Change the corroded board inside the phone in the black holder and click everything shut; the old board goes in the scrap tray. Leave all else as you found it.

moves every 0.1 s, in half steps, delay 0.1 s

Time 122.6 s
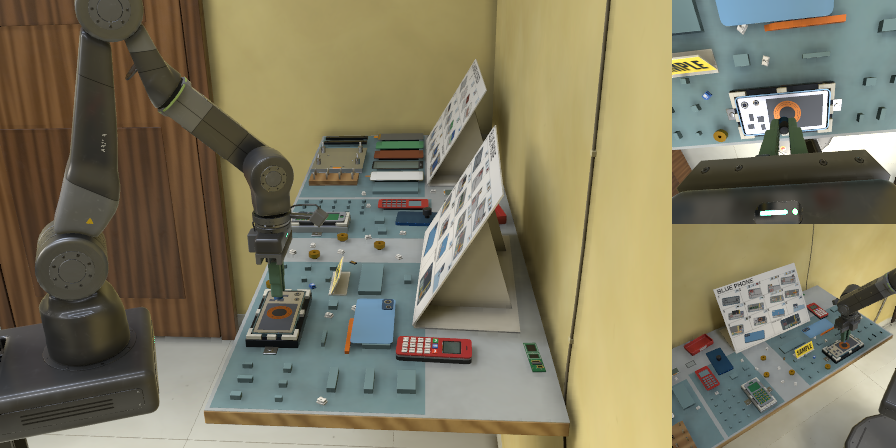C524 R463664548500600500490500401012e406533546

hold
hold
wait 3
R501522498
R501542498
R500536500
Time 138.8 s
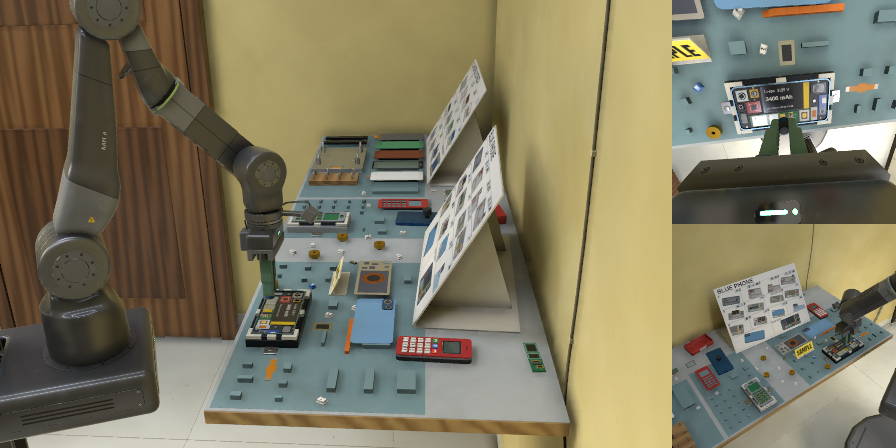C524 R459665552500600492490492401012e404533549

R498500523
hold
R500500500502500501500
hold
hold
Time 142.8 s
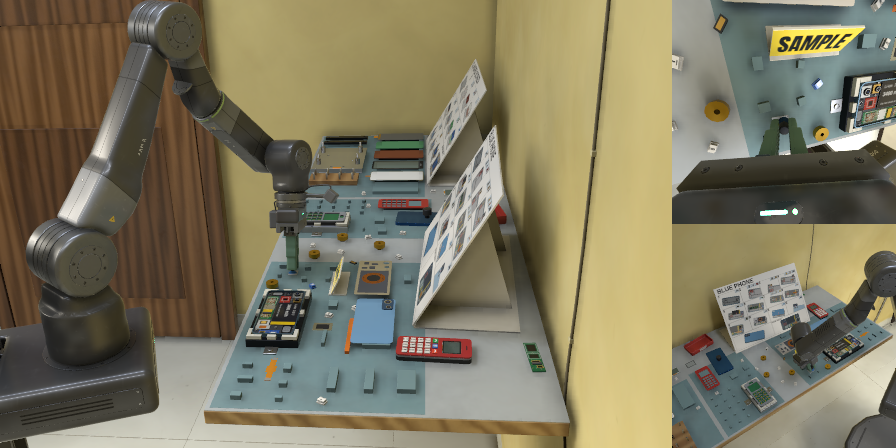C524 R466677597497595470490469405012e418549583

R500498500478500501500
R501480498
R499460493509500500500
R496446485516500499500
R490450458519500498500
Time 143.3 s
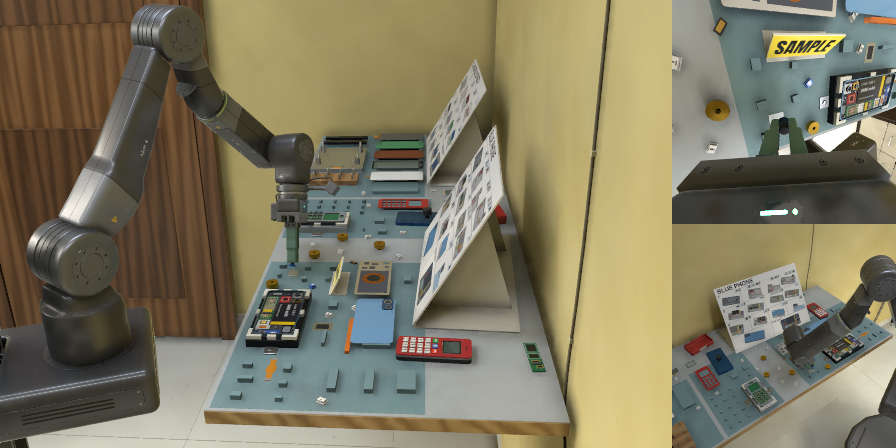C524 R466672597496592461491461408012e418550586

R484462429519500498500
R482478410519500498500
R480492405519500498500
R478500404519500498500
R478500404519500498500
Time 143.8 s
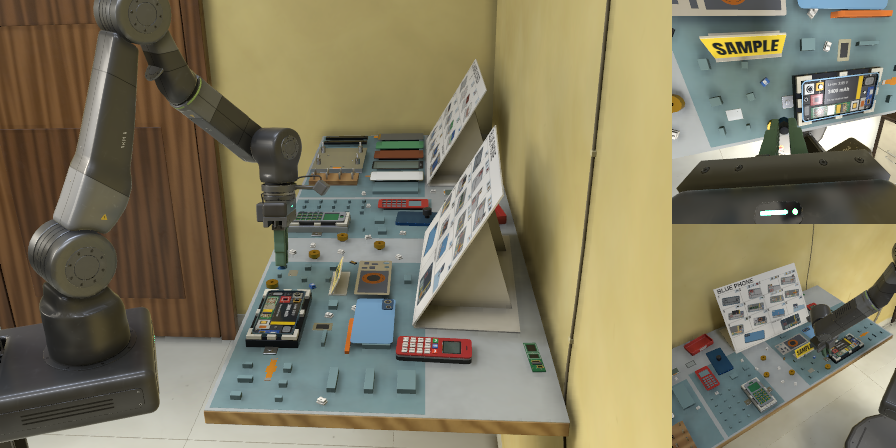C524 R462665577498598478490478403012e410538566

R479500407519500498500
R481500412519500498500
R486498434519500498500
R492498459517500497500
R496500480510500498500
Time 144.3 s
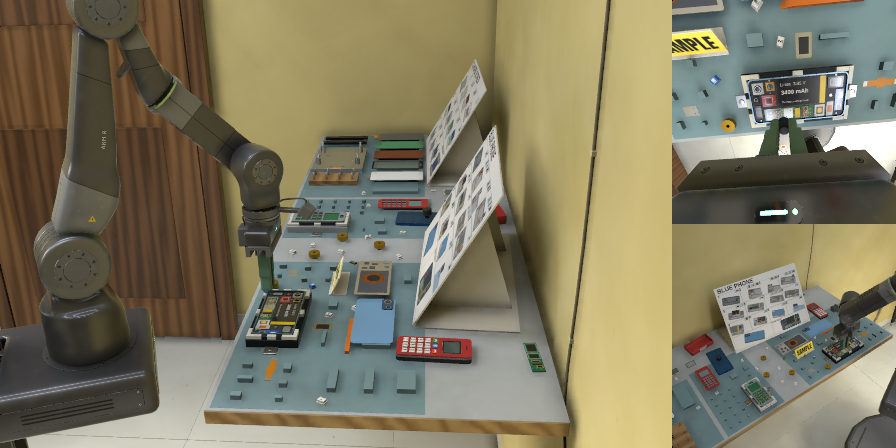C524 R457665555500600497490497401012e403533549

hold
hold
hold
R500520500500502500500
R500540500
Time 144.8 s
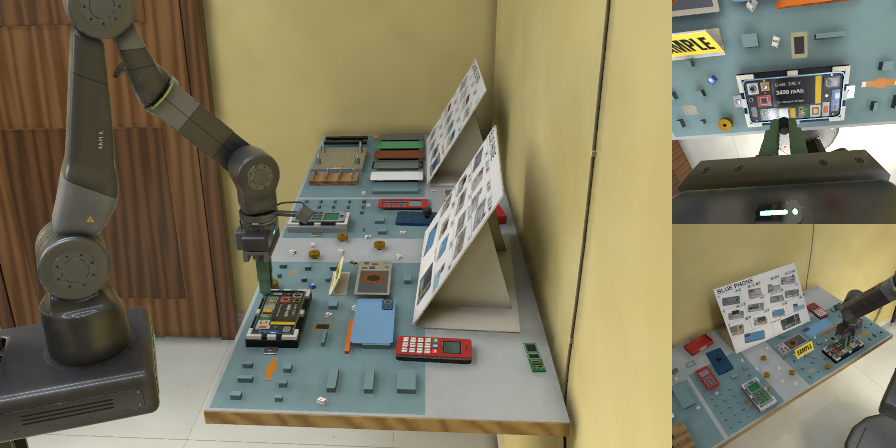C524 R457666554501600500490500401012e402532547

R500536500
R500518500
R500508500
R498508499
R498504499
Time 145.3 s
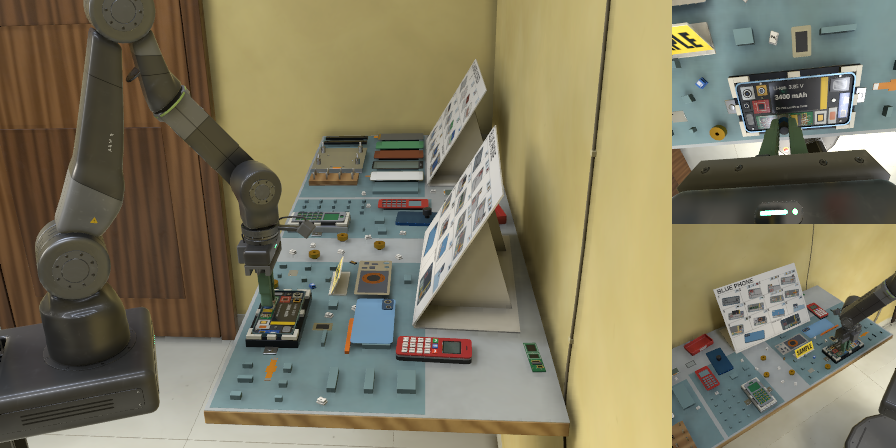C524 R457672554501600500489500401012e409534550

R498498499
R498488499
R499476502
R502468519
R509468539
R515478568
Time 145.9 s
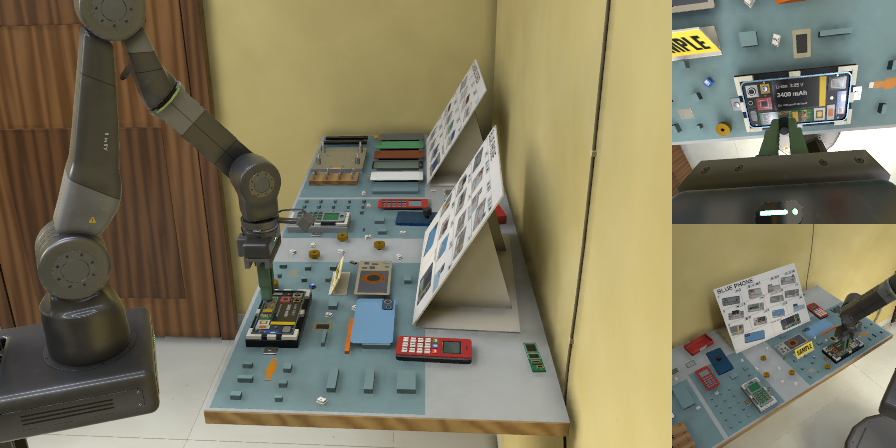C524 R458668555501600500489500401012e405533549

R522490591
R524498601
R524502601
R521516593
R518532581
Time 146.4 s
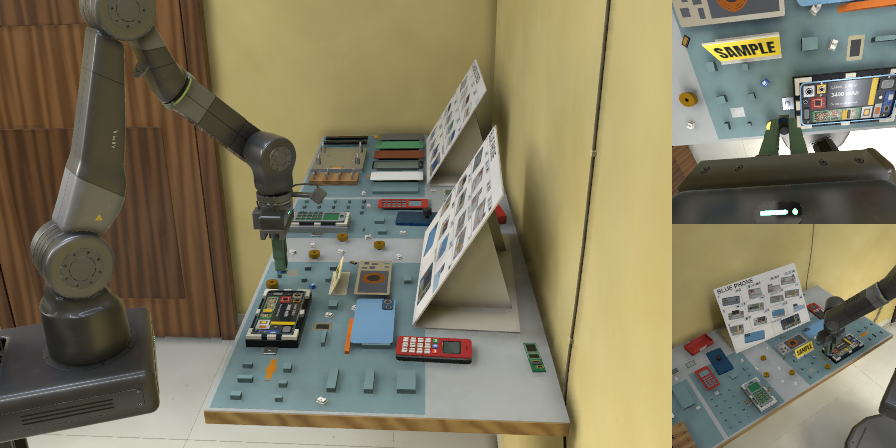C524 R463665579501600499489499401012e407535559

R512538550502498501500
R506534520
R501520503
R498506499
hold
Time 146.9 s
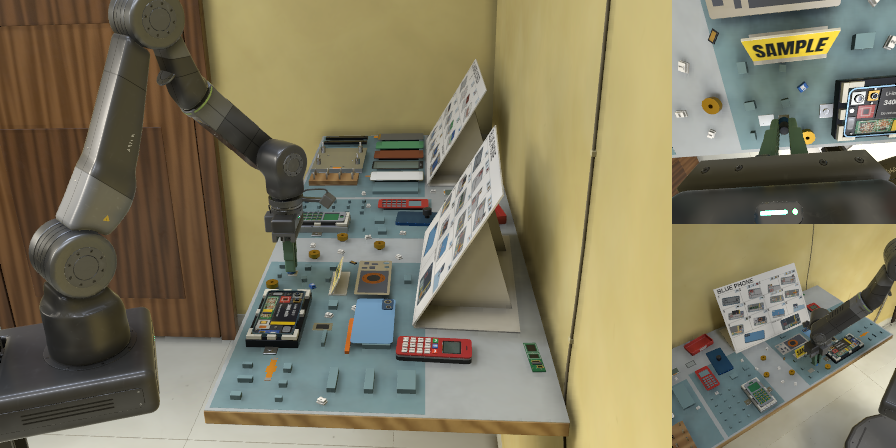C524 R466674591500600500490500400012e415541569

hold
R498512499
R499522497
R499518497
R498510499500500500513
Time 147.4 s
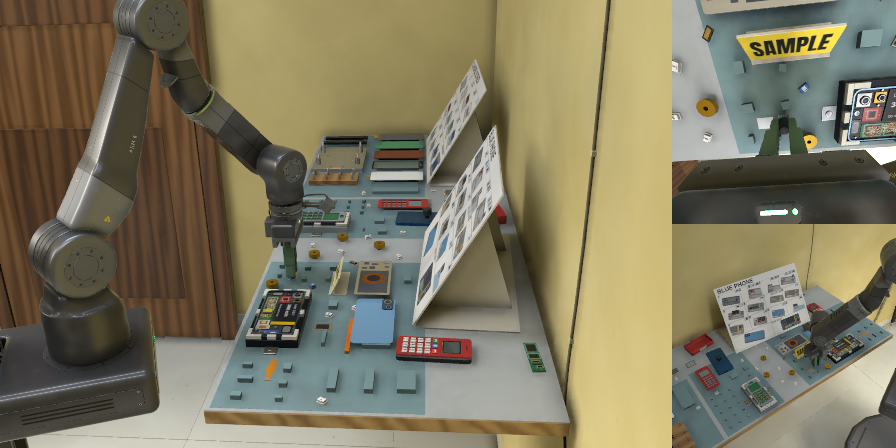C524 R466677591500600500490500400012e416542570

hold
hold
hold
R499496497
R499480497
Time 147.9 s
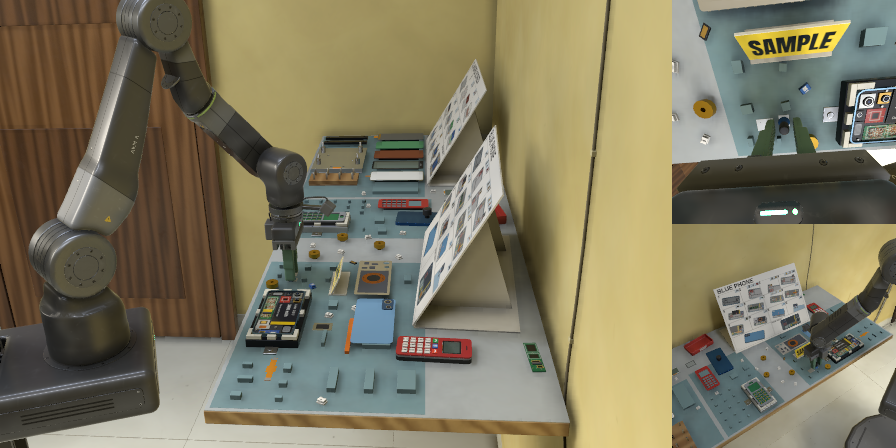C524 R466677591500600500490500400025e417543571

R498462495501500498496
R496456480
R490462460
R485476432
R481490408499500502500
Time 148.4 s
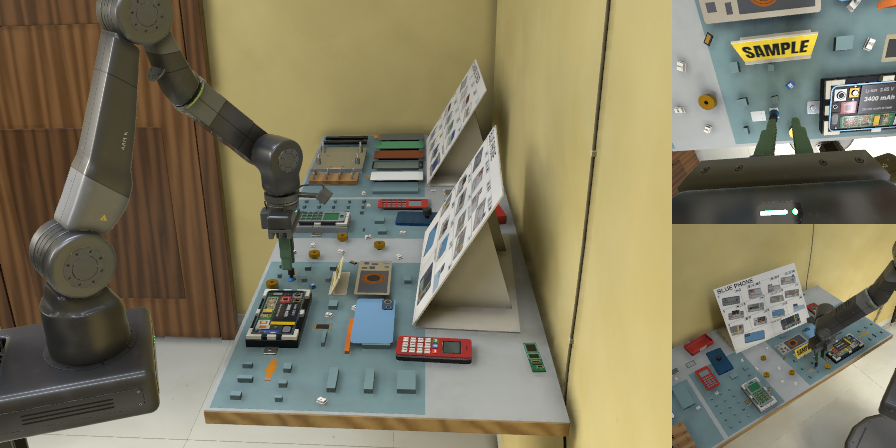C524 R464669585501600500490500400021e411538564

R477496397
R477498397
R476500399
R480502405
R485504427
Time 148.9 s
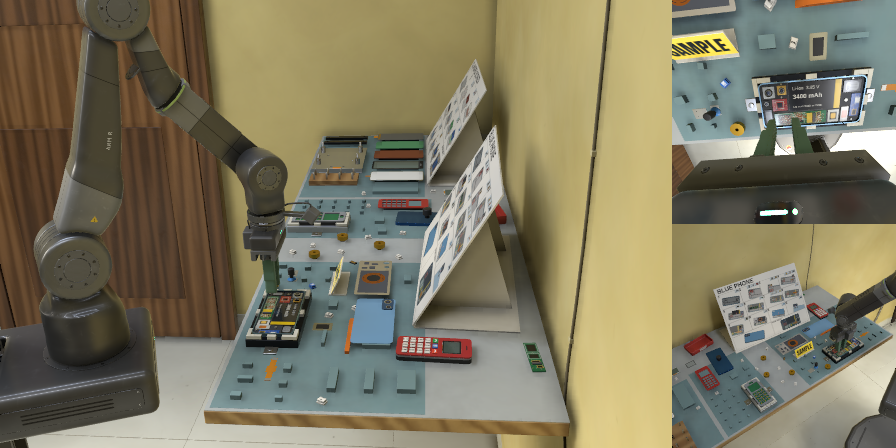C524 R459668557500600500490501401021e406534551

R489508453
R495506478
hold
hold
hold
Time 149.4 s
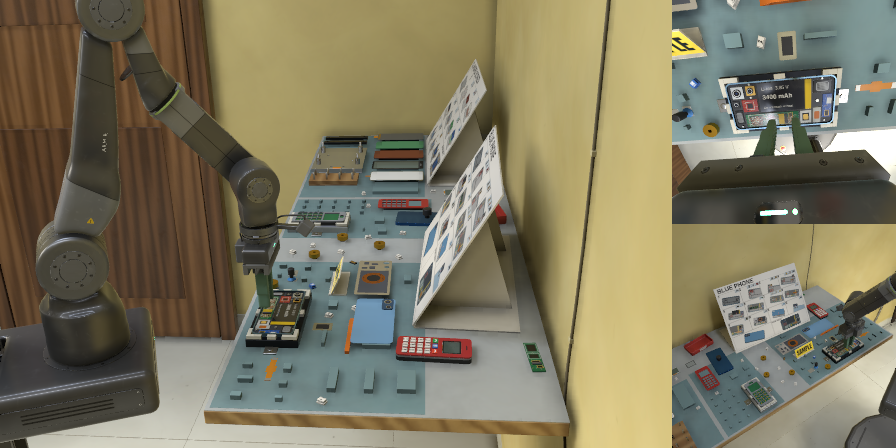C524 R457669549500600500490500400021e406533547

R500516500
R500530500
R500528500
R498516499
R498508499
